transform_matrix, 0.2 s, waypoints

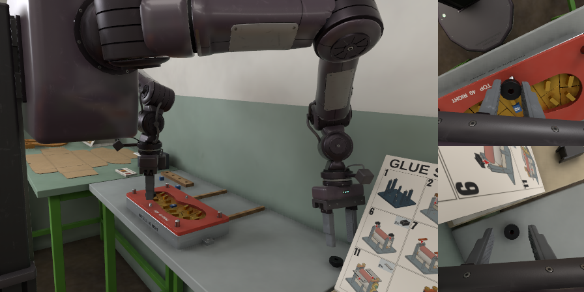R 508 -332 72, -7 -23 -97, -96 27 0, 50. L 269 136 86, 0 0 -100, 51 86 0, 29. Base. Camera -119 -672 399, 61 77 -19, 79 -62 3
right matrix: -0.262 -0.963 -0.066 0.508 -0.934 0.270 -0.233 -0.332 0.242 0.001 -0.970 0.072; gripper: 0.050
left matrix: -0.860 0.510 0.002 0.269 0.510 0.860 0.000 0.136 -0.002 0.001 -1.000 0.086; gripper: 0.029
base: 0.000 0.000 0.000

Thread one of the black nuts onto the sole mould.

left matrix: -0.860 0.510 0.003 0.270 0.510 0.860 0.001 0.136 -0.002 0.002 -1.000 0.082; gripper: 0.000
